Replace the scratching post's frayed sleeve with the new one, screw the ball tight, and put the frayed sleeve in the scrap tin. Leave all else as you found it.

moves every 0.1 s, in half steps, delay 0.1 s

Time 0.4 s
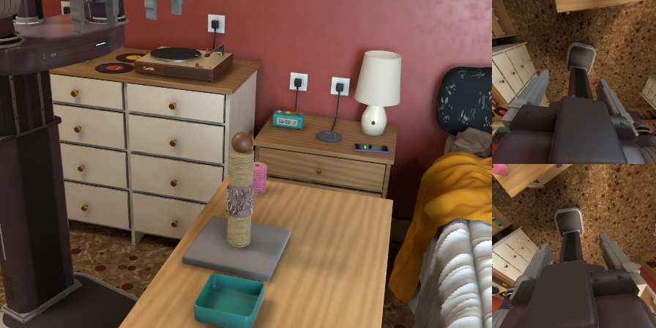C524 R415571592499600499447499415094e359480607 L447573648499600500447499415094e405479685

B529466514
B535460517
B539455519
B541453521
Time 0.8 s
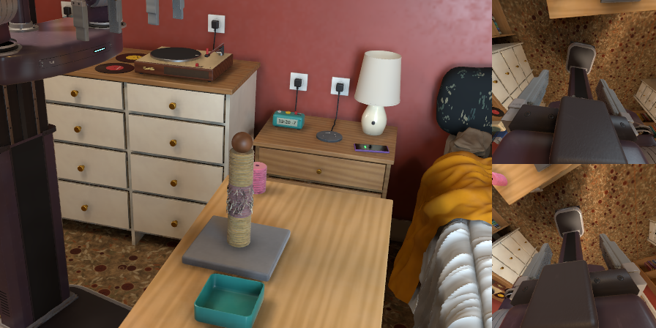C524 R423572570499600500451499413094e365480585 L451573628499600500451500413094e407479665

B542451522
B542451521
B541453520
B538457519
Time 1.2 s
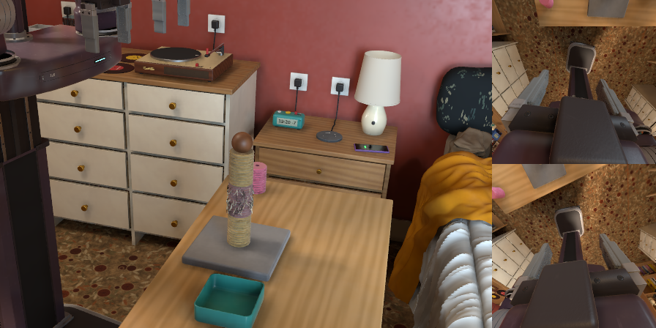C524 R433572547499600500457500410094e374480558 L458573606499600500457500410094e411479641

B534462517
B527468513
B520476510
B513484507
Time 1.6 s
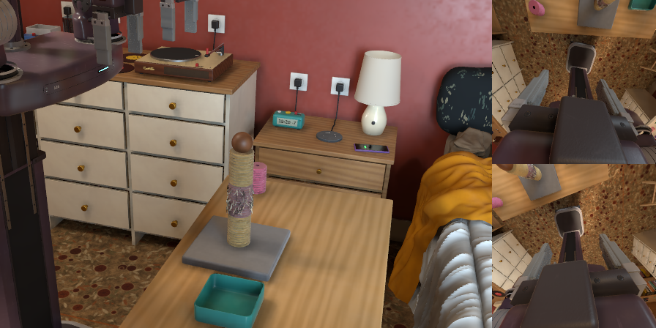C524 R441572530499600500461500408094e381480540 L463573591499600501460500408094e415479624

B506493503
hold
hold
hold
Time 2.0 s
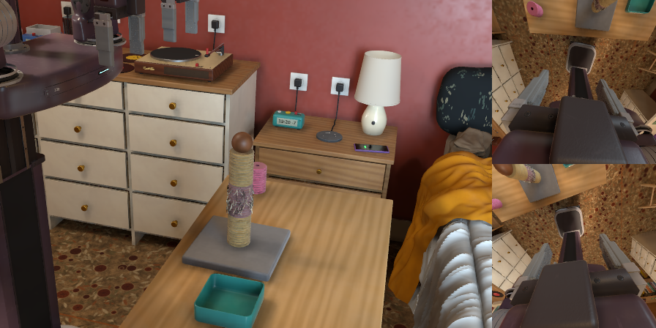C524 R441572530499600500461499408094e382480538 L463573591499600500461500408094e415479622

hold
hold
hold
hold
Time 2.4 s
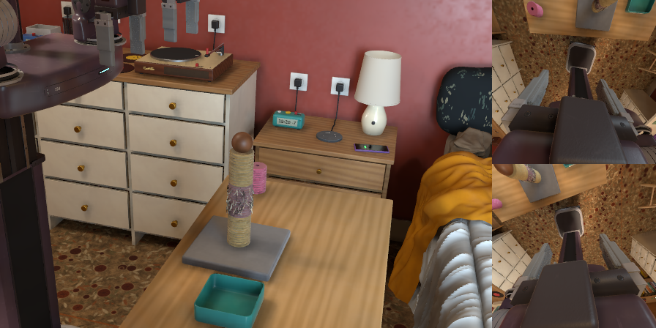C524 R442572529499600500461500408094e383480538 L464573590499600500461500408094e415479622

hold
R514510508501516498500 L504520495495502491500
R531524513499536497500 L513542486490506483500
R552540520501558498500 L519564475486510477500
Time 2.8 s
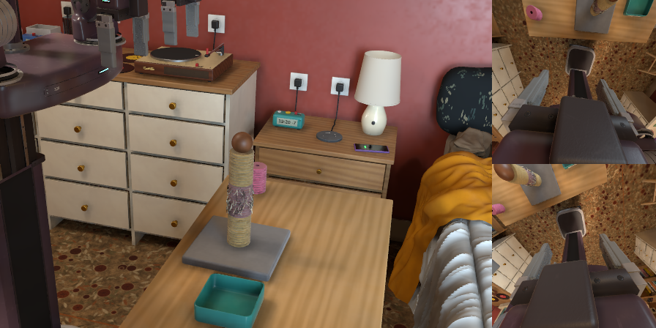C524 R445574531500600500449500414094e387481537 L465578589505600497459499409094e416480621

R569552527501578498500 L525578471481510473500
R576558530500588500500 L526584470480510470500
R578558531501590498500 L525584471479510467500
R576558530502592496500e548520505 L523582471479512467500e557540457
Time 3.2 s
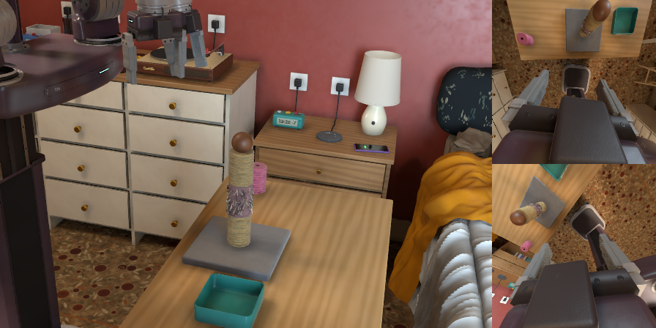C524 R461587537499600499408499460094e406487538 L471596582525595482452496412094e425483615

R574558531502592496500e586544512 L519582469481512468500e565554449
R576560530503594499500e590552514 L518582467479510467500
R578560531503594499500e581558514 L519580469479508467500
R578560531501596498500e572564515 L519582471479508467500
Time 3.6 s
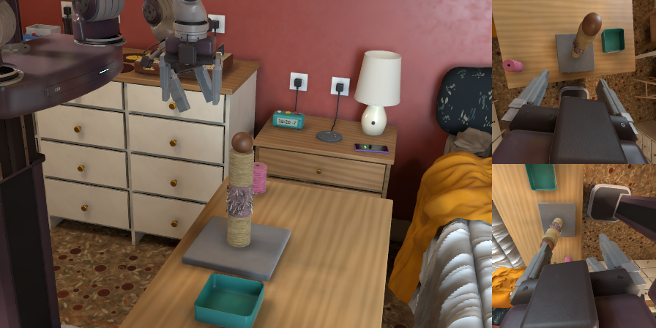C524 R478600543499600500405499530094e424498541 L476615575544584467445496417094e441499602

R576558532500596496500 L519580471481510468500
R574558531500594496500 L518580473481510468500
R570554529502590496500 L515578474481508468500
R555544523501574498500 L511564479483506473500
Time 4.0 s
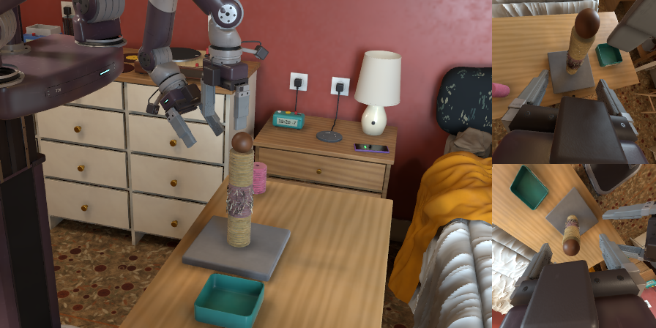C524 R494612549499600499447500585094e438514545 L481632569559566453439499421094e455526590

R539530516501552498500 L506548485487504479500
R520514510502526496500 L501524492492502488500
L496506498
hold
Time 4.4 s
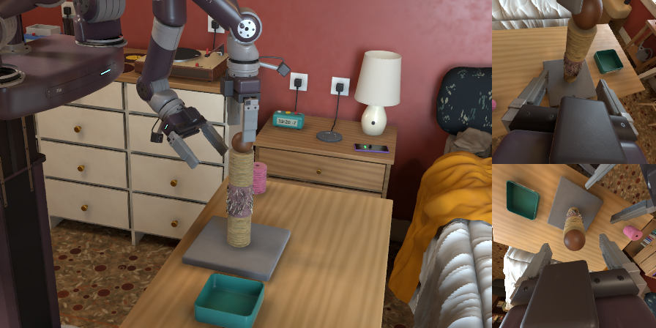C524 R500617552499600500469500595094e442520546 L483639567563557448437499422094e457539588

hold
hold
hold
hold
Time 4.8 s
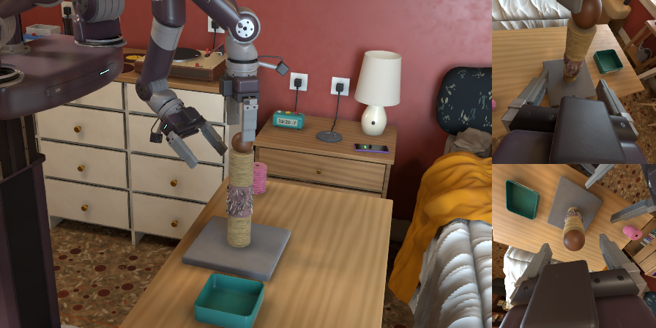C524 R500617552500600500468500595094e442520546 L483639567563557448437499422094e457539588

hold
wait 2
L496498498
R496496498500502500500 L496498498
L496496500
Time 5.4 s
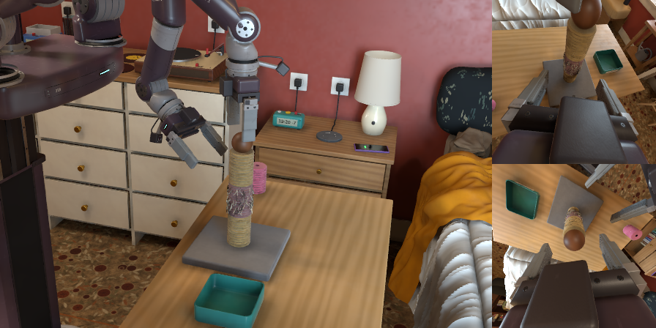C524 R500617552500600500469500595094e442520546 L483639567563557448437499422094e457539588

R496498500
hold
L498500499
R498502499500500500474
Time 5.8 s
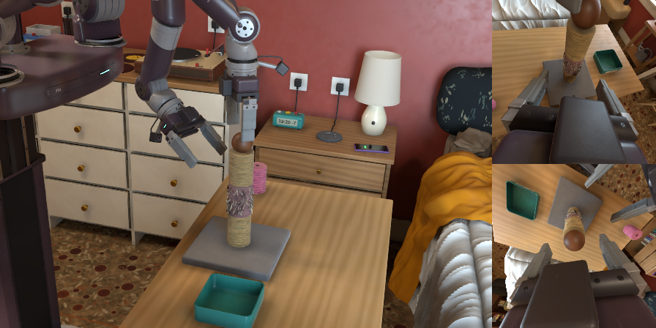C524 R499617552500600500469500595094e442520546 L482639567563557448437499422094e457539588

R502518501
R506534502
R504542502
R500540500
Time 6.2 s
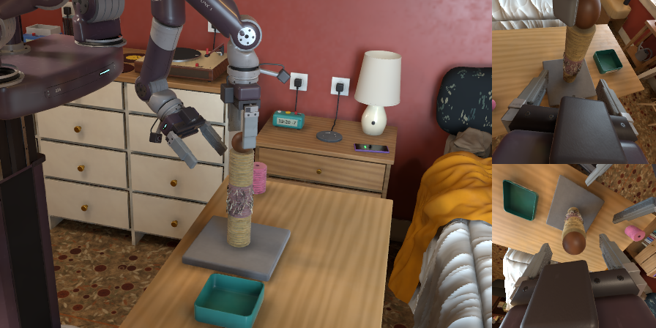C524 R501623552499600500469500595077e445525546 L482639567563557448437499422094e457539588

R497524501
hold
hold
hold
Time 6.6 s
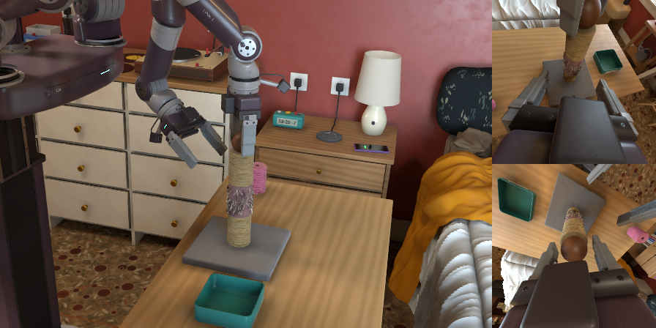C524 R501626552500600500469500595068e445527547 L482639567563557448437499422094e457539588

hold
hold
R496498498500498500460
R496498498500498500460
R497498501500500500460
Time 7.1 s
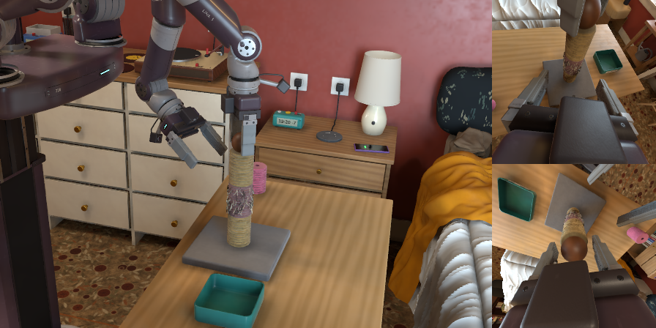C524 R501626552500600500468500595047e445527547 L483639567563557448437499422094e457539588

R497498501500500500490
R497498501500500500490
R497498501500500500490
R497498501498474499500
R497498501498426499500
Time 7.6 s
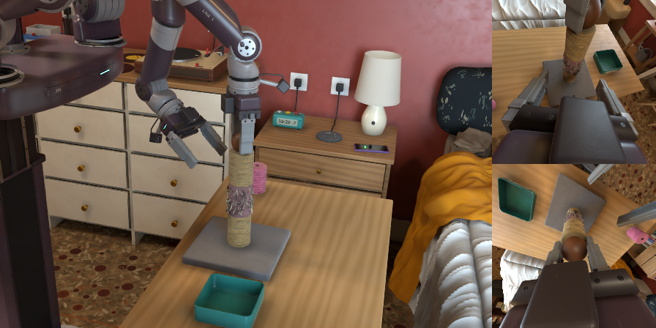C524 R501626552500600500461500592047e445527547 L482639566563557448437499422094e457539588

R497498501498392499500
R497498501498384499500
R497498501498382499500
R497498501498380499500
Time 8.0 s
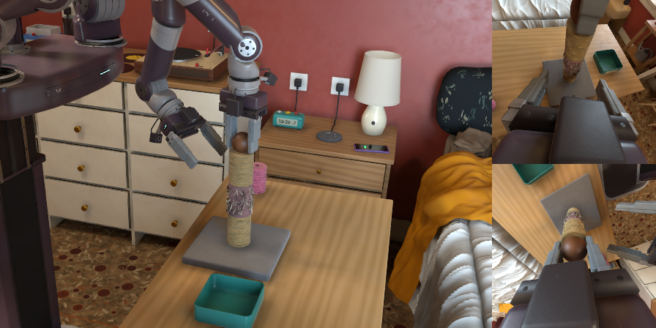C524 R501626552499600500405499531047e445527546 L483639566563557448437499422094e457539588

R497498503499382497500
R497498503499382497500
R497498503499382497500
R495498502499382497500
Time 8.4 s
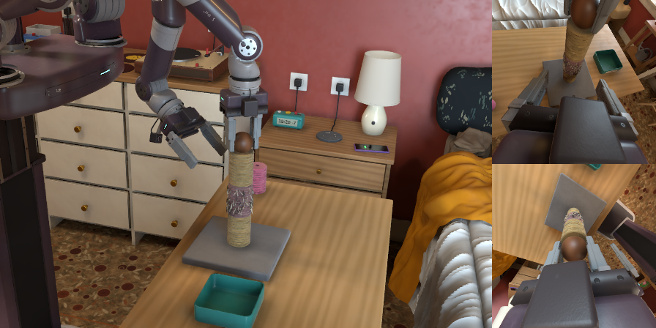C524 R501626552499600499416499445047e445527547 L483639566563557448437499422094e457539588

R495498502501382498500
R495498502500382500500
R496498500500382500500
R493498501500382500500
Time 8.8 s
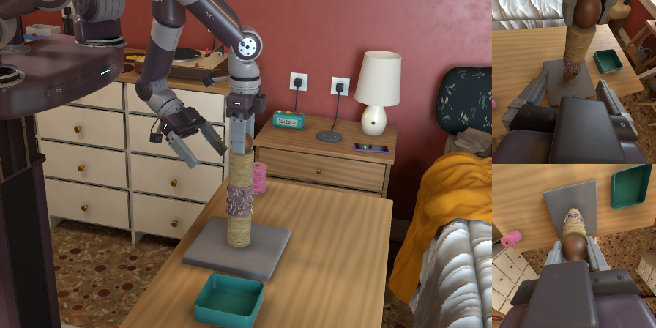C524 R501626552500600500491500400047e445527547 L483639567563557448437499422094e457539588

R494498500500382500500
R494498500498382499500
R494498500498382499500
R494498500497382501500
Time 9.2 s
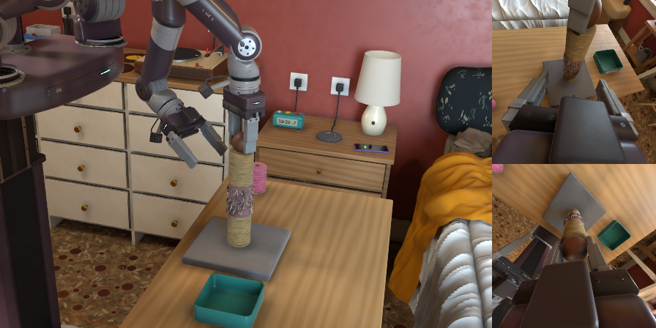C524 R501626552500600501572500431047e445527546 L483639567563557448437499422094e457539588

R494498498496380498500
R494498498496382498500
R494498498496382498500
R496498498499382497500
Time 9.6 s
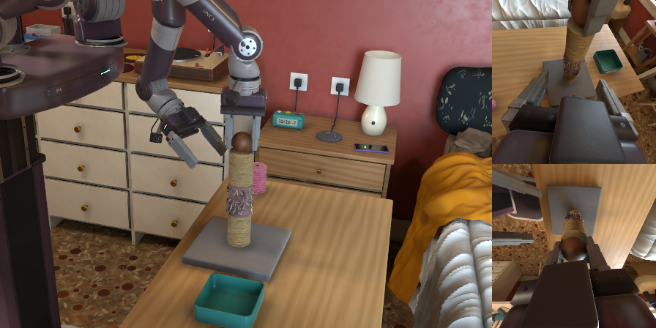C524 R501626552499600500599501514047e445527547 L483639567563557448437499422094e457539588

R496498498499382497500
R496498498499382497500
R496498498499382497500
R496498498500382500500
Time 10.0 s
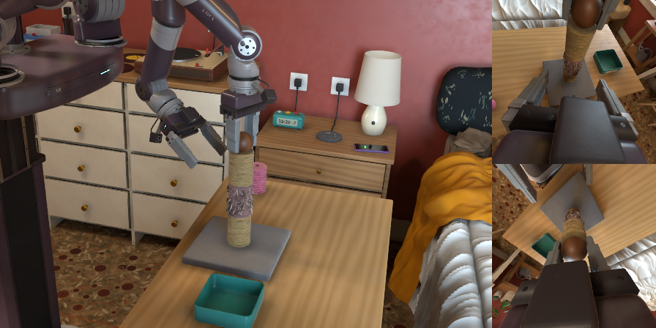C524 R501626552500600499551501586047e445527547 L482639567563557448437499422094e457539588

R498498499500408500500
R498498499500456500500
hold
hold
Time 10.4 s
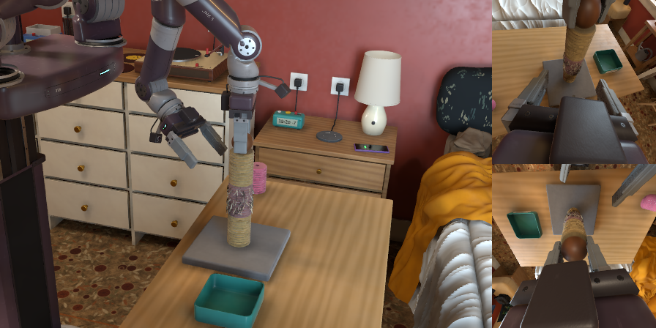C524 R501626552500600500511500599047e445527547 L482639567563557448437499422094e457539588

R498498499500500500512
hold
hold
hold
R497498501501510498500
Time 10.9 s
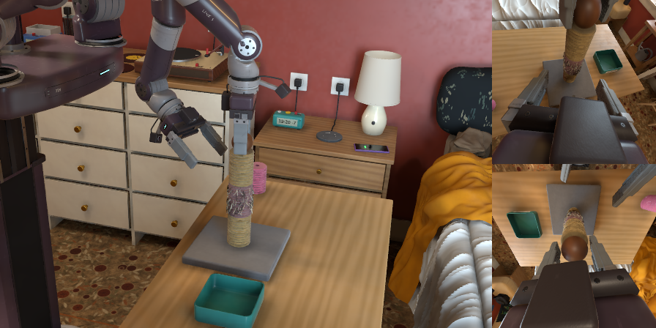C524 R501626552500600500511500599059e445527547 L483639567563557448437499422094e457539588

R497498501501550498500
R496498500500594500500
R496498498500614500500
R498498499502618501500
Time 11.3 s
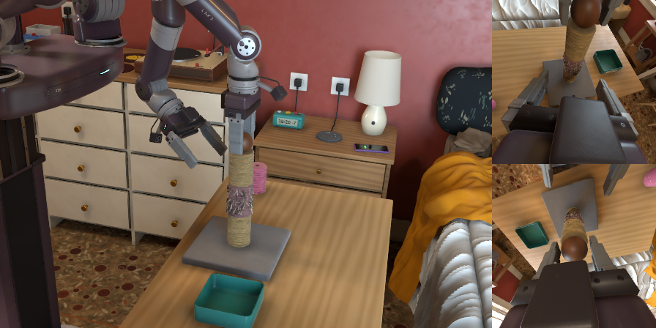C524 R501626552500600500556500583059e445527547 L482639567563557448437499422094e457539588

R497498501502620501500
R496500500500618500500
R498498499500618500500
R498498499502618501500
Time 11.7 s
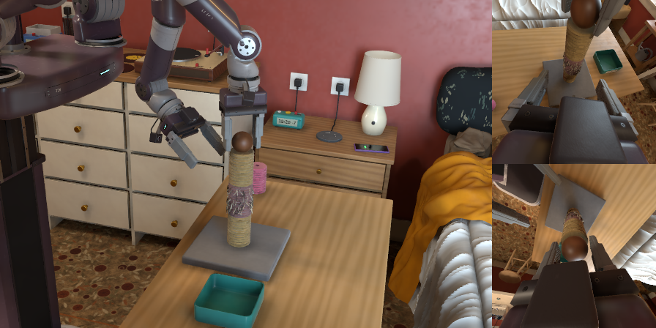C524 R501626552500600499600500508059e445527547 L482639567563557448437499422094e457539588

R498498499502618501500
R497498501500618500500
R496498500500618500500
R496498500503618499500
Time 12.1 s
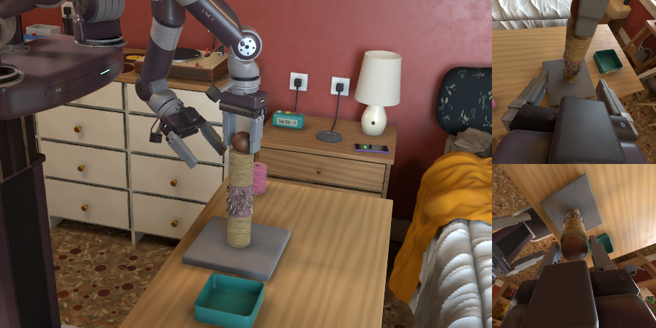C524 R501626552500600499568500426059e445527547 L482639567563557448437499422094e457539588

R498498499503618499500
R498498499502618501500
R498498499502618501500
R498498499500618500500
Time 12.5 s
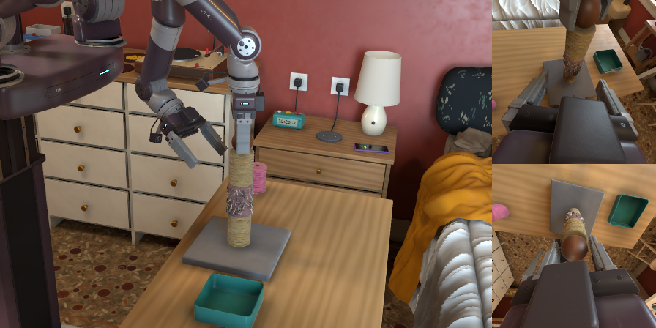C524 R501626552500600500484500401059e445527546 L482639567563557448437499422094e457539588

R497498501500618500500
R496500500502618501500
R497498501503618499500
R498498499501618498500
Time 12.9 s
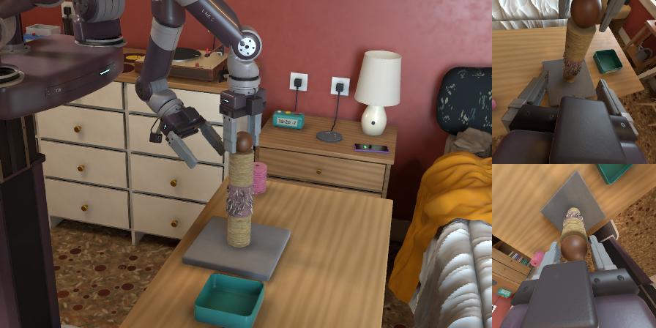C524 R500626552500600500413500451059e445527547 L482639567563557448437499422094e457539588

R498498499500618500500
R497498501502618501500
R497498501501616498500
R498498499501618498500
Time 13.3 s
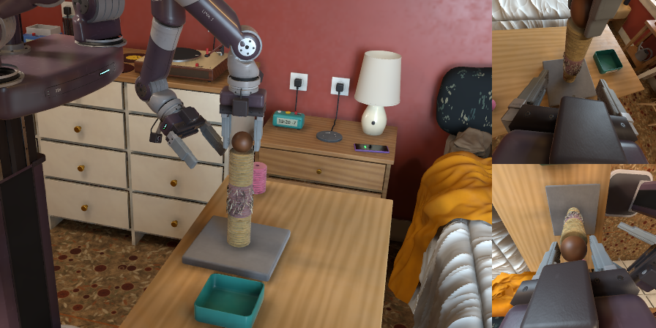C524 R501626552500600500407500538059e445527547 L482639567563557448437499422094e457539588

R498498499500618500500
R498498499502610501500
R497498501501568498500
hold
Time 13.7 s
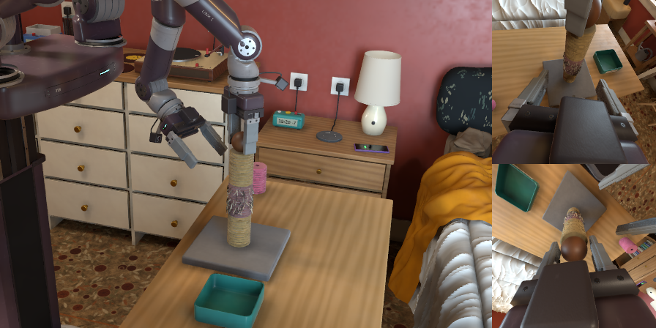C524 R501626552500600500465500594059e444527547 L482639567563557448437499422094e457539588

R496498500500502500500
R496498498
R498498499
R498498499500500500460
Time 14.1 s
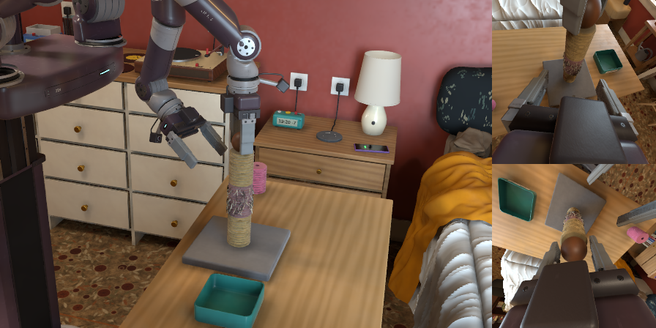C524 R500626552500600500469500595059e444527547 L482639567563557448437499422094e457539588

R497498501500500500460
R497498501500500500460
R497498501500500500490
R497498501500492500490
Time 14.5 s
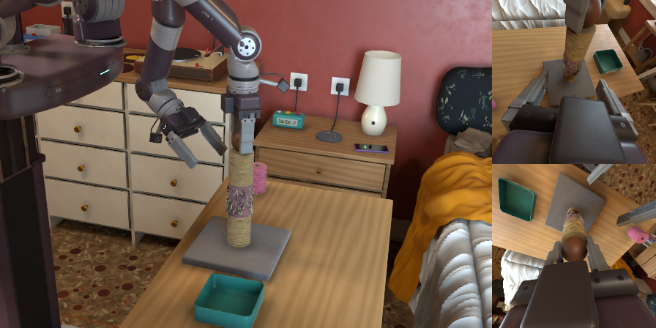C524 R501626552500600500469500595047e445528547 L482639566563557448437499422094e457539588

R497498501500450500490
R499498502498406499500
R499498502498386499500
R499498502498382499500
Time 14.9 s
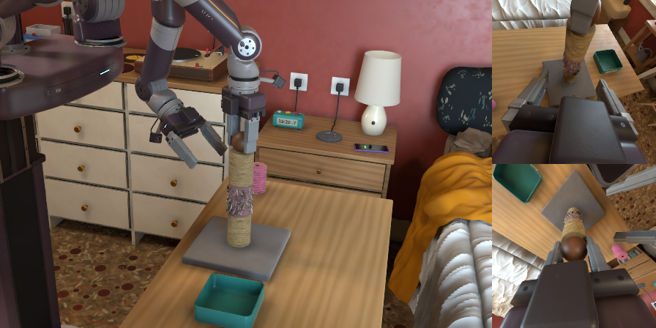C524 R501626552500600500421500561047e445528546 L482639566563557448437500422094e457539588

R497498501498382499500
R497498501499382497500e504494500 Le499500502
R497498501499382497500
R497498501499380497500
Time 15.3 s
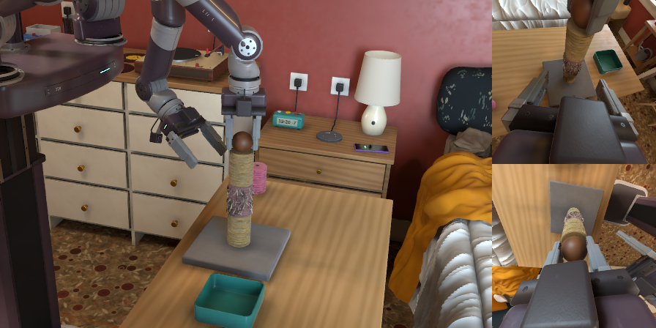C524 R501626552499600500403499476047e445527546 L483639566563557448437499422094e457539588

R497498503499382497500
R497498503499382497500
R495498502500382500500
R495498502500382500500
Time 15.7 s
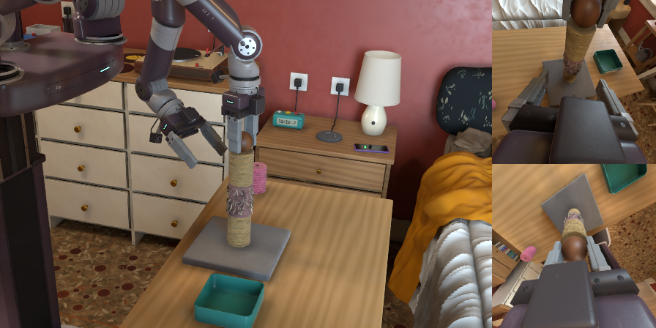C524 R501626552500600500458500409047e445527547 L482639566563557448437499422094e457539588

R496498500500382500500
R496498500497382501500
R496498500497382501500
R496498500498382499500
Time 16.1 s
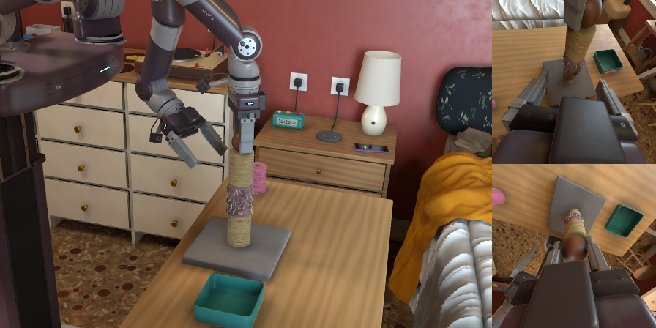C524 R501626552500600500546500411047e445527546 L482639567563557448437499422094e457539588

R496498498498382499500
R496498498496382498500
R496498498496382498500
R496498498497382497500
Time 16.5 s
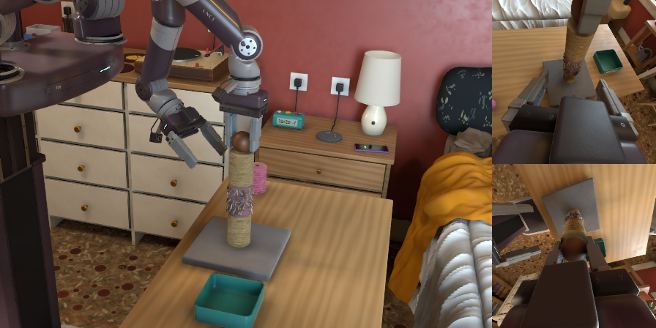C524 R501626552499600500598501480047e445527547 L483639567563557448437499422094e457539588

R496498498499382497500
R496498498499382497500
R498498499499382497500
R498498499499382497500
